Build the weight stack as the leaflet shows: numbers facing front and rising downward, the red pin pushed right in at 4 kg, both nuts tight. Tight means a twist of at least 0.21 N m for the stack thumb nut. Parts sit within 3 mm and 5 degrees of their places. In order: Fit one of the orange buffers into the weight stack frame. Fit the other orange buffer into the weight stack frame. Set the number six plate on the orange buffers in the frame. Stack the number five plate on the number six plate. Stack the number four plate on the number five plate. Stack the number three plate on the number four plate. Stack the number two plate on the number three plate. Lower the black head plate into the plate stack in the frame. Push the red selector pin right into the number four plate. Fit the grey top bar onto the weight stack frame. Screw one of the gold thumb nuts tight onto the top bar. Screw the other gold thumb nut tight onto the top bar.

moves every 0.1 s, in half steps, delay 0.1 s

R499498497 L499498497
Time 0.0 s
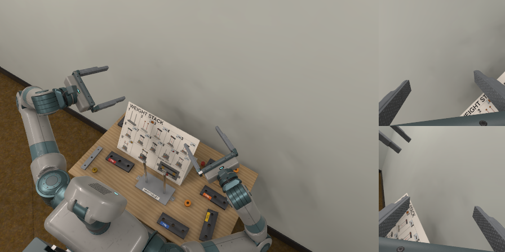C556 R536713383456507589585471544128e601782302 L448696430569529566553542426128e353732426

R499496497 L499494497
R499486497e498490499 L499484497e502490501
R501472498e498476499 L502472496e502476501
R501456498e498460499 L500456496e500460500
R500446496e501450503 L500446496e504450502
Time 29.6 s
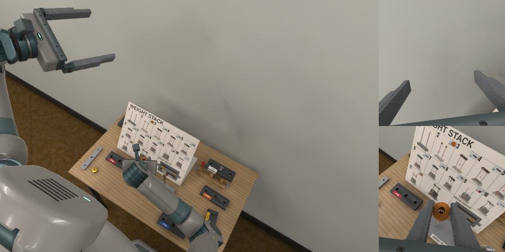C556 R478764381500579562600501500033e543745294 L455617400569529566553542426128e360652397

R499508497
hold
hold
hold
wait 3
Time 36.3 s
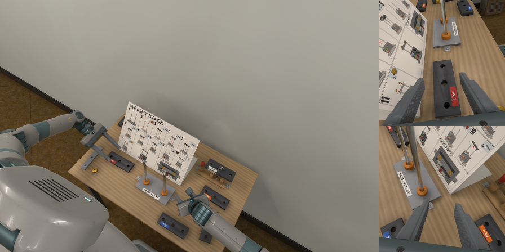C556 R524800355475579556591500542050e598722258 L434814409568564464453500412071e361723368

L499506497501500503500
L501498498
hold
hold
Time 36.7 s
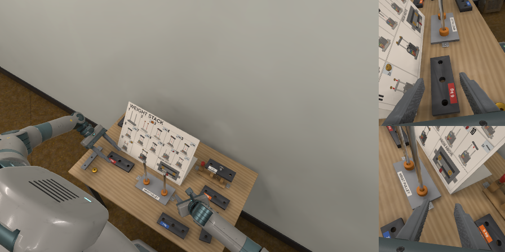C556 R524800355475579556591500542050e598722258 L434815409568564464453500412071e361723368

hold
hold
R501500498 L502496496
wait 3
L517518490
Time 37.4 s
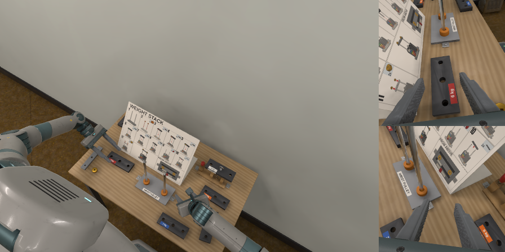C556 R524800355475579556591500542050e598722258 L434815409568564464453500412071e361723368

L531540482
L540554477
L534550481
L521534485
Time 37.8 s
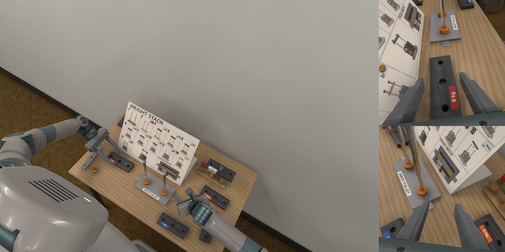C556 R524800355475579556591500542050e598722258 L439822406568564464453500412071e368728367

hold
hold
L499498497500500500474
hold
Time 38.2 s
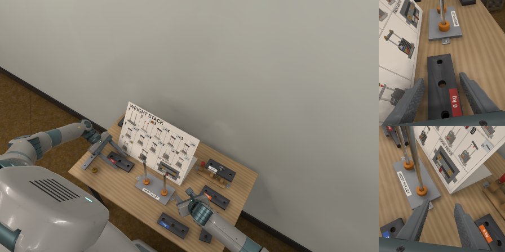C556 R524800355474579556591500542050e598722258 L441826405568564464453500412071e370730367

hold
hold
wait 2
L503468499
L507438499
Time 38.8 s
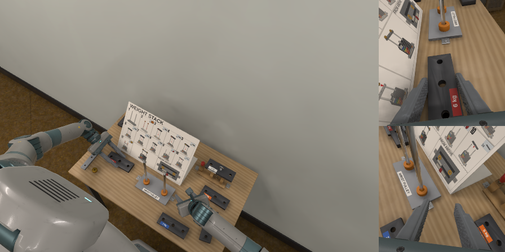C556 R524800355474579556591500542050e598722258 L441825405567565464453500412056e369729367

L523400501
L537378500500500496500
L552368500498502495500
L559370498496502494500
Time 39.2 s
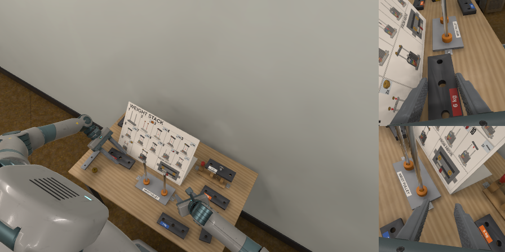C556 R524800355475579556591500542050e598722258 L446810405567565464453500412056e359721369

L564372496496502494500
L564374492496502494500
L564374485
L560376479497504497500
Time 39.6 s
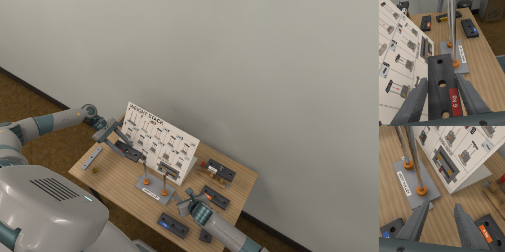C556 R524800355474579556591500542050e598722258 L457788405568562462452499412056e356713373

L562376471497504497500
L562380465496504498500
L565388451496504498500
L569400437e514480525
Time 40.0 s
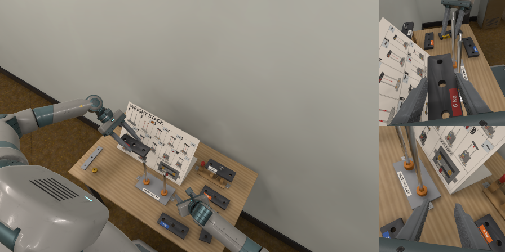C556 R524800355475579556591500542050e598722258 L470764399567562459450498414056e356708377

L573420422500502500500e518490520
L575438407e524500516
L575458397504500502500e530512512
L571476395504500500500e536522508
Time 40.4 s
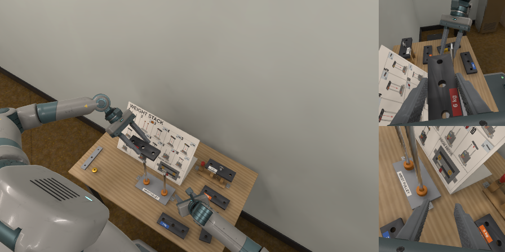C556 R524800355475579556591500542050e598722258 L483753383566563460449498414056e359706380

L558498411504500500500e535528504
L540516434e529530497
L521516465e519522497
Le510512497
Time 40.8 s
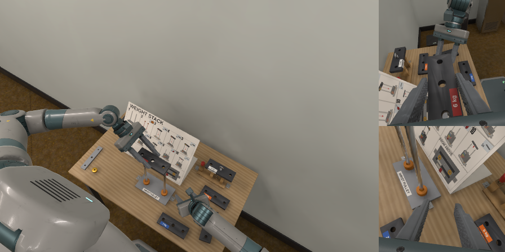C556 R524800355474579556591500542050e598722258 L492755371566565461449500414056e364711380

hold
hold
L499494497
hold
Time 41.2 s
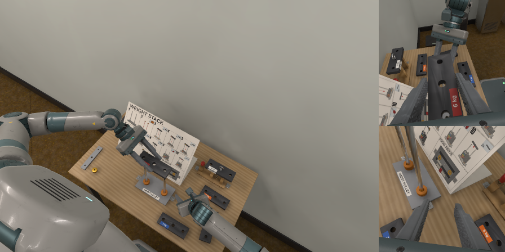C556 R524800355474579556591500542050e598722258 L492756370566564461449500414056e364712380

hold
L499494497
L500496496
hold
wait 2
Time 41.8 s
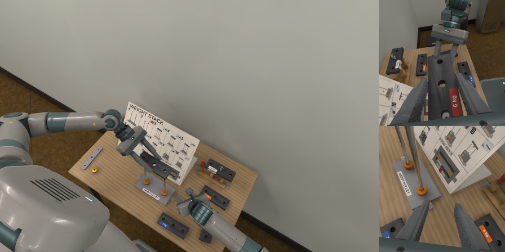C556 R524800355474579556591500542050e598722258 L492756370566564461449500414056e364712380

L496504498
L496516498
L496526498
L499526497
L499526497
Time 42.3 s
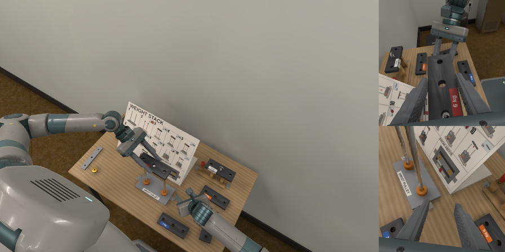C556 R524800355474579556591500542050e598722258 L492760370566564461449500414056e364714379

L499524497
L497514497
hold
hold
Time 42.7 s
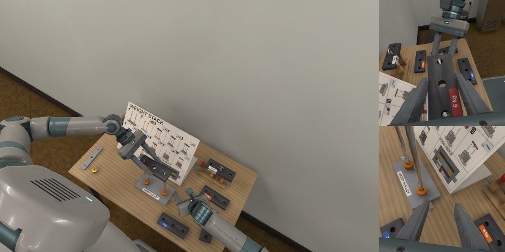C556 R524800355474579556591500542050e598722258 L492765370566564461450500414056e364715378

hold
L499518497
L499546497
L499578497
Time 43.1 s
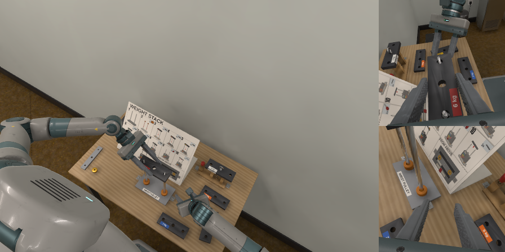C556 R524800355474579556591500542050e598722258 L492769370566564461449500414056e365717377

L499594497
L497606497
L499610497
L499610497
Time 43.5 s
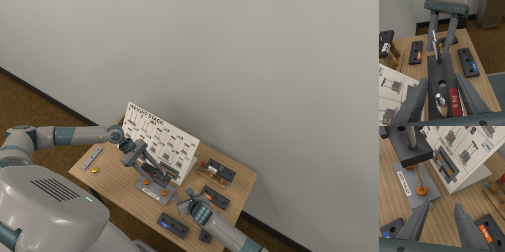C556 R524800355475579556591500542050e598722258 L492788370566564461449500414056e368725372

L499608497
L498604499
L497598497
L499576497
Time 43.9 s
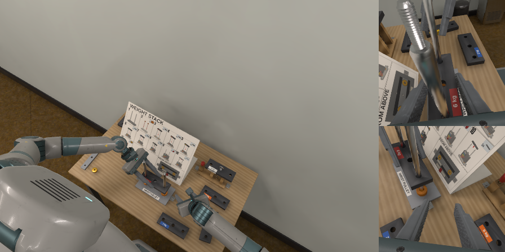C556 R524800355475579556591500542050e598722258 L492809370566564461449500414056e374733366

L499554497
L498536499
L496526498
L496514498
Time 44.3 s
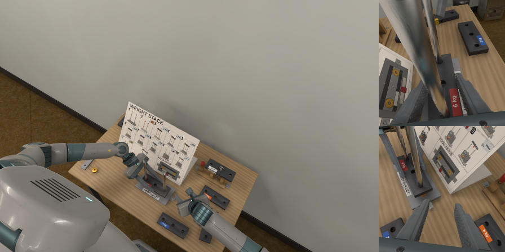C556 R524800355474579556591500542050e598722258 L492818370566564461449500414056e378737363

L499502497
hold
hold
R506502490510504497500 L499506497500500500516
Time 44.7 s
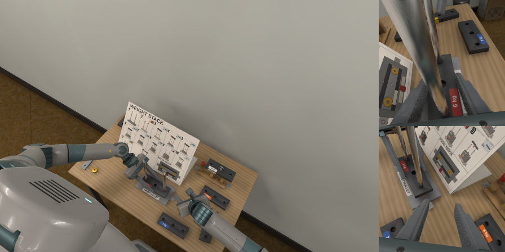C556 R524800355474579556591500542050e598722258 L492818370566564461449500414056e379737363

R512506481518508494500 L494504500
R521512465528512490500 L477492510
R526514457536512487506 L452474523
R534518445541508484500e453546356 L430452534502498501500
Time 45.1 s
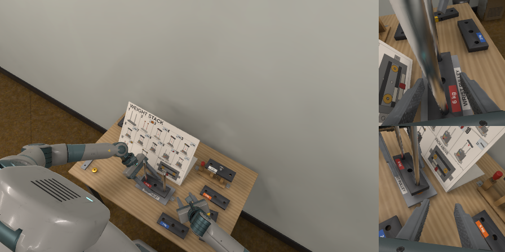C556 R527802350482571568593490536051e594729244 L488817372566564461449500414072e376736364

R541520437543502485513e449534350 L420434536502494501500
R548524431540492486500e454516354 L424420534503484503500
R552526431536482487510e453506362 L431418530502474505500
R554528436528472490500 L435436538503468508500
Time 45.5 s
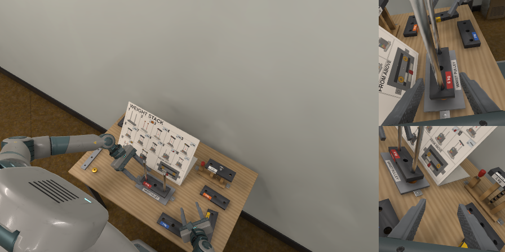C556 R535806339485553583590473534074e586732218 L475805379568566468457500410072e360725365

R558530444522466494506 L434462551503464510500
R566530465511464500500 L437484554502462512500
R574528489500462504500 L442494552504458512500
R578516526493462508500 L447496545503458514500
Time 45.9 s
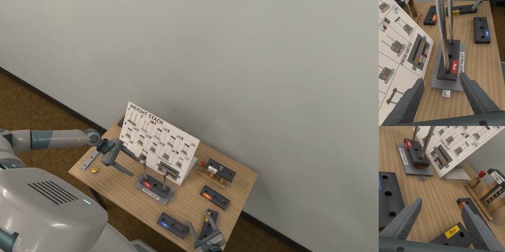C556 R549812332464547581579469553080e580733207 L462800389568572489484500401072e348715364

R578512552483462510500e569478611 L452498539502458516500
R573508569475466509500 L461498532500464515500
R570506576468468509500 L469500522501470513500
R565504579467470506500 L479498513501480507500
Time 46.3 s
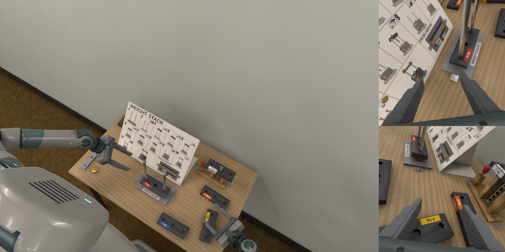C556 R561814343447553566569481570080e592729229 L456800395563578502503500400072e343710363

R565502579466470503500
R556500568470472500500 L496498500500496500500
R548498556475478498500
R529498534484486498500
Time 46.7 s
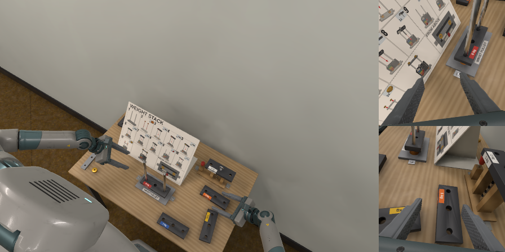C556 R572815357436563543554498584080e595725257 L454800396562579505508500400072e342710362

R514498514
R504498502498498499500
hold
hold
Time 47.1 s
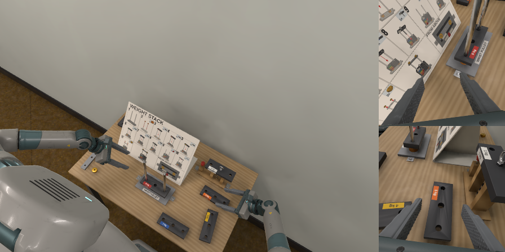C556 R573815358435564541553500585080e595724263 L454800395562578505508500400072e342710362

R490512504
R480526511
R469540518
R468544519
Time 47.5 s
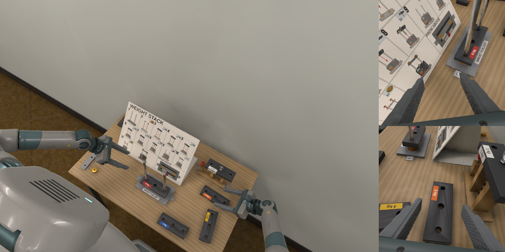C556 R571819360435564541553500585080e592727266 L454800395562579505508500400072e342710362

R472542516
R478534511
R490520504
R496508500
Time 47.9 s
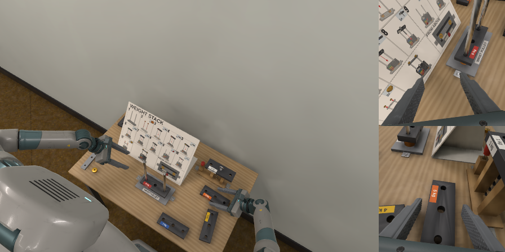C556 R566826363435564541553500585080e586730272 L454800395562578505508500400072e342710362

hold
R499498497500500500465
hold
hold
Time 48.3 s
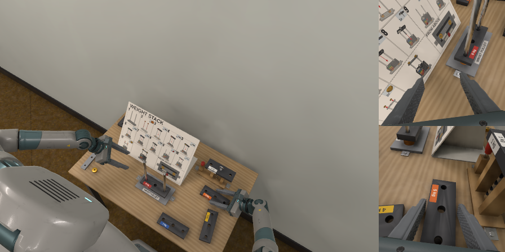C556 R566826363435564541553500585055e586731272 L454800395562579505508500400072e342710362

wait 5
R500496500
hold
hold
R498468499
R494436500
R482400501503500499500
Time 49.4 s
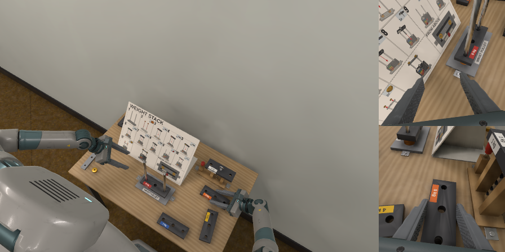C556 R566824363435565540553500585056e589729269 L454800395562579505508500400072e342710362

R467378495
R452372496504498500500
R441372495506498502500
R435376501506498500500e545448475
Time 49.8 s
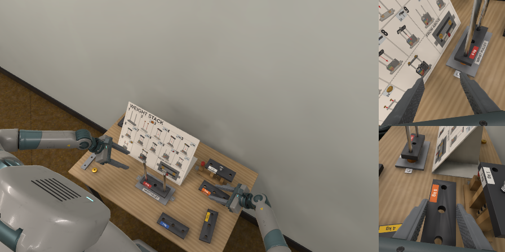C556 R560804363437566541553498585056e600719259 L454800395562578505508500400072e342710362

R430378502506500500500e539450484
R427382505508500501500e535450495
R420386504508500501500
R415390506508500501500
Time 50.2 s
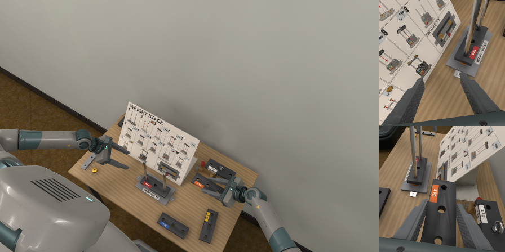C556 R548784364438565544553494584056e607709256 L454800395562579505508500400072e342710362

R410394509508500501500
R405400511510500502500
R400406511510498502500
R395412513508498501500
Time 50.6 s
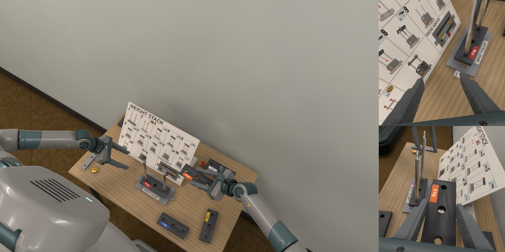C556 R532766366438563547554490584056e609704260 L454800395562579505508500400072e342710362

R391420514506498502500
R385432516501498503500
R379446515498498506500
R375464516491496507500e449528594
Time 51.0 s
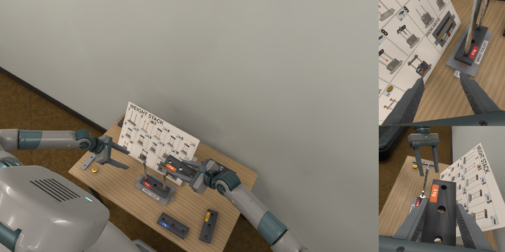C556 R512754369438562548553488584056e605707272 L454800395562579505508500400072e342710362

R377484515484496507500e443526598
R401508509485494505500e448524580
R433524505488496504500e457522552
R468522500e476516522
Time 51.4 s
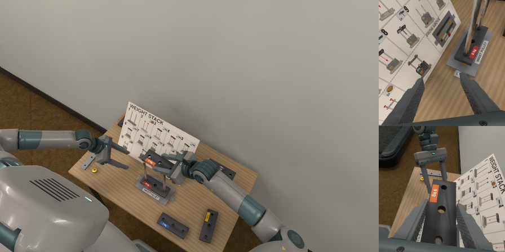C556 R491753373435564540551497586056e595711287 L454800396562578505508500400072e342710362

Re491506507
hold
R502494494
hold
